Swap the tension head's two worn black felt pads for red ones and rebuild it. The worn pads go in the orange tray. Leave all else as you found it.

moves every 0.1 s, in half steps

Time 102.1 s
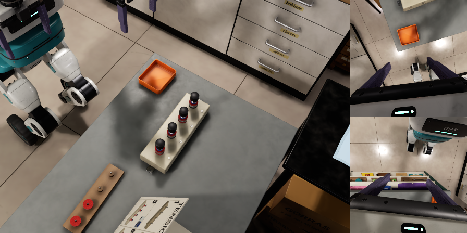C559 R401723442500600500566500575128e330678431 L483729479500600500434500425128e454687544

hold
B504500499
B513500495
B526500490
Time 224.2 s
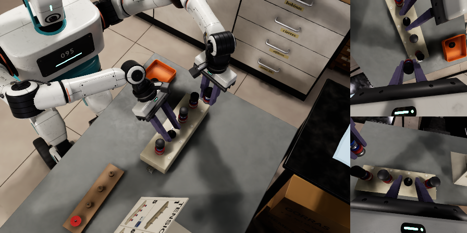C559 R514770391548582469446500416046e412711383 L542753415500600500430500572030e516701484

R500512500500500500460
R500504500500500500460
R498500500500500500500
R500498500500500500468
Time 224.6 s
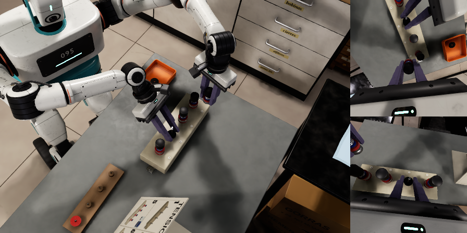C559 R514772391548582469446500416031e413711382 L542753415500600500430500572030e516701484

hold
R500500500
hold
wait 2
R500484500
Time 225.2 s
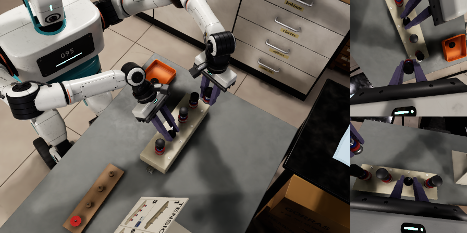C559 R514772391548582469446500416031e413711382 L542753415500600500430500572030e516701484

R500464500
R500444500
R500434502500498500500
R498436518500492502500
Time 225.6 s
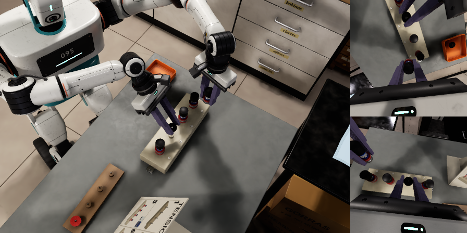C559 R514759391549582469447500415031e411708384 L542753415500600500430500572030e516701484

R497450534500482502500
R497474555500472500500
R495500566500466498500e487496491
R494510570500464500500
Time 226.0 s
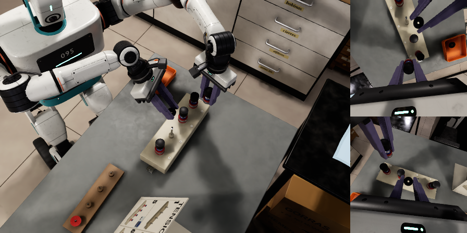C559 R513755404554582480467499406031e409705384 L542753415500600500430500572030e516701484

R494510572500464500500
R493510574502462500500
R491510574502462500500
R492508572502464500500
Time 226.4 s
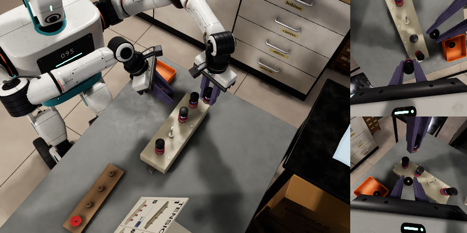C559 R511757420557582497495500400031e409707382 L542752415500600500430500572030e516701484

R492510572500464500500
R491510574500462500500
R491510574500462500500
R489510573502464500500
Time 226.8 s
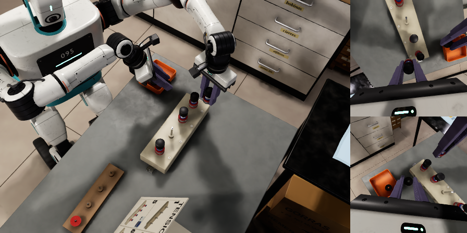C559 R509759437556582513524499403031e412711382 L542752415500600500430500572030e516701484

R489508573502464500500
R490510571500462500500
R489510573500462500500
R488510571500464500500
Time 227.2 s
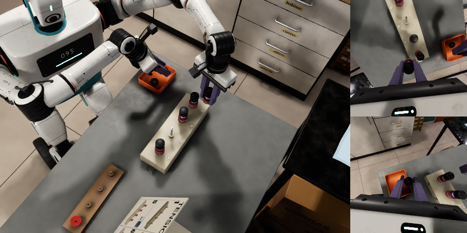C559 R507761453549582529550500414031e417716384 L542753415500600500430500572030e516701484

R488508569502464500500
R491508557502470500500
R491506543500478500500
R495502524500488500500
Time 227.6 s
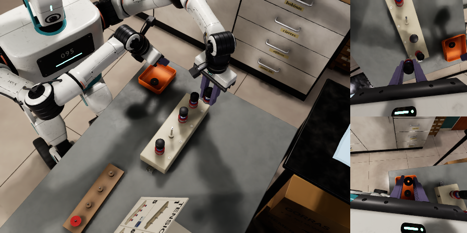C559 R505763465542582538567500426031e422720388 L542753415500600500430500572030e516701484

hold
hold
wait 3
R500502498
hold
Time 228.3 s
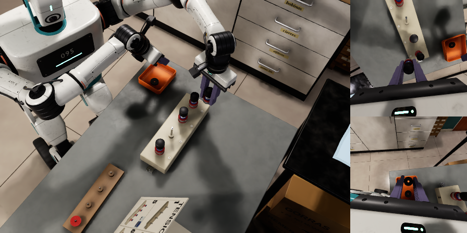C559 R505763465542582539567500426031e422720388 L542753415500600500430500572030e516701484

hold
hold
R498508500
R498522500
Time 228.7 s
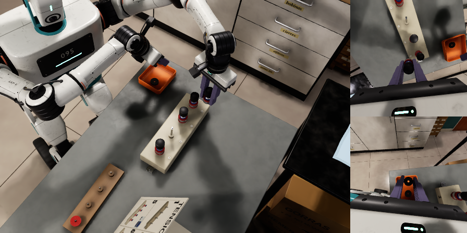C559 R505764464542582539567500426031e422721388 L542752415500600500430500572030e516701484

R500542500
R502558500
R500564500
R500560500
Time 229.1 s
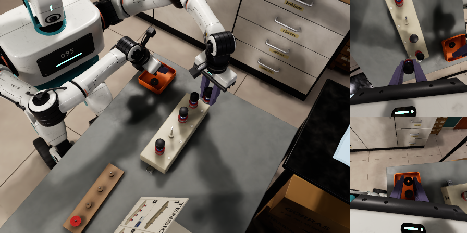C559 R505777464542582539567500426031e422726386 L542753415500600500430500572030e516701484

R500546500
R500528500500502500510
R498512500500500500508
hold
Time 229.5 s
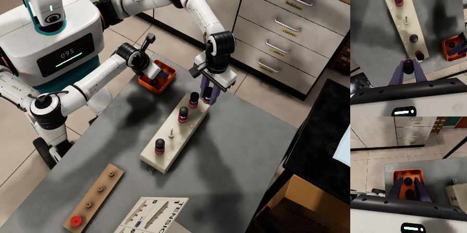C559 R505782464542582539567500426041e423729385 L542752415500600500430500572030e516701484

R500500500
hold
hold
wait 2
R500484500
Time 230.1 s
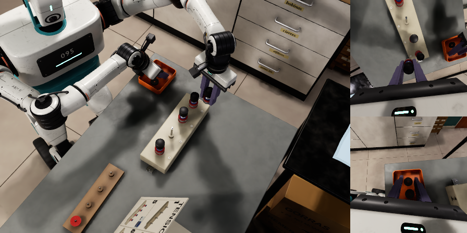C559 R505782464542582539567500426039e423729385 L542753415500600500430500572030e516701484

R500464500
R500436498
R497416493500502500507
R488416469500508498500
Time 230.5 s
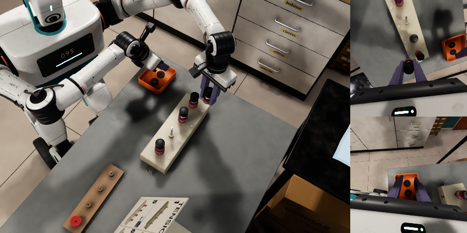C559 R504767463543582538566500425041e422723386 L542753415500600500430500572030e516701484

R477430442500514498500
R467460420501520496500
R461488409501524496500
R460500402501526496500e422488440
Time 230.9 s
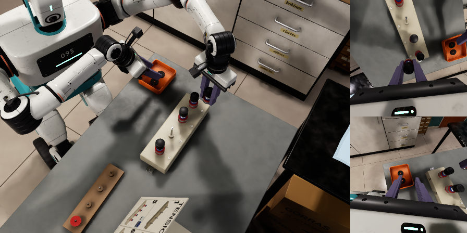C559 R497759445552580531553499415046e409718376 L542753415500600500431500572030e516701484

R461502400499526496500
R459502402499524496500
R459504402500524498500
R459504402500524498500
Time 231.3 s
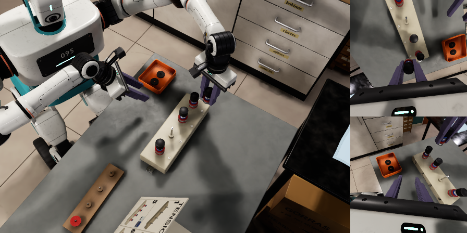C559 R487760422559578520536497407046e391718364 L542753415500600500430500572030e516701484

R459504402499524496500
R459504402499526496500
R459502400500526498500
R459502400500524498500
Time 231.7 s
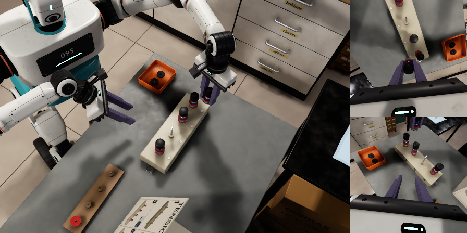C559 R478760400565576508517497401046e372721358 L542753415500600500430500572030e516701484

R459502402501524496500e420514490
R459502402499526496500e424512495
R459500400499526496500e429518498
R457504400501524496500e432520503
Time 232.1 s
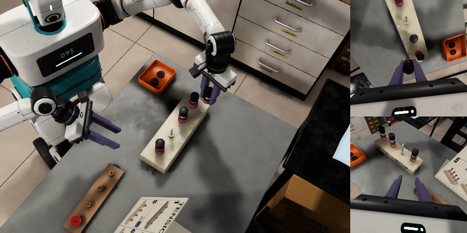C559 R469761378568573496497497400046e355725356 L542753415500600500430500572030e516701484

R457504400501524496500
R457500402499526496500
R457502402499526496500
R457502400501526496500
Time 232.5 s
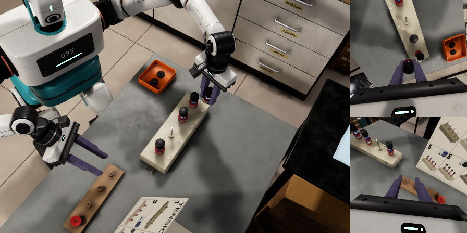C559 R460761358569571484480497402046e341730358 L542752415500600500430500572030e516701484

R457502400501526496500
R455502399499526496500e461510513
R455502401499526496500e467508512
R456502403501524496500e471508511
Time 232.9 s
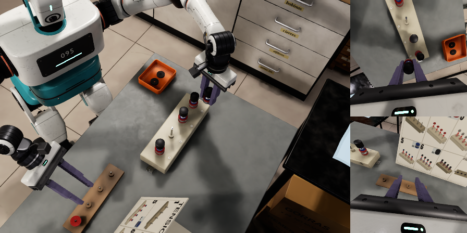C559 R449762333566568470459499409046e332733360 L542752415500600500431500572030e516701484

R459502410501522496500
R469502433498518498500
R480500457498512498500
R492500480
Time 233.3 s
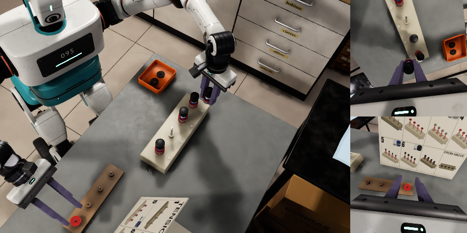C559 R443762320564567462449500414046e329735361 L542753415500600500430500572030e516701484

R499500496500502500500
R500500500
hold
hold
R500508500
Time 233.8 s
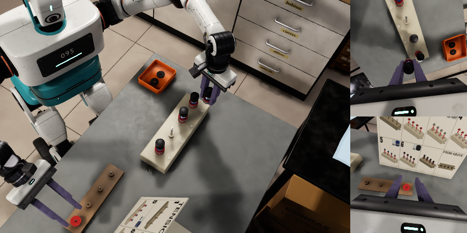C559 R443762319564567462449500414046e329735361 L542753415500600500430500572030e516701484

R502520500
R502538500
R500550500
R500556500
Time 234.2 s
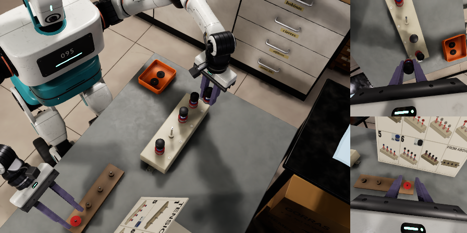C559 R443770319564567462449500414046e328737362 L542753415500600500430500572030e516701484

R500554500
R500540500
R500522500500500500460
R500510500500500500460
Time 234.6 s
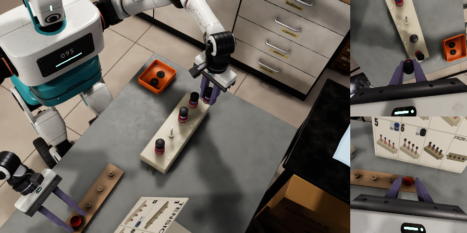C559 R443779319564567462449500414046e327740362 L542752415500600500430500572030e516701484

R500502500500500500460
R500500500500500500460
R500500500500500500490
R500500500500500500490
R500500500500500500490
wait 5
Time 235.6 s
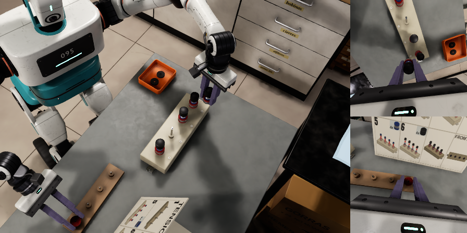C559 R443779319564567462449500414031e327740362 L542753415500600500430500572030e516701484

R500488500
R500474500
R500450500
R502430502e511472498
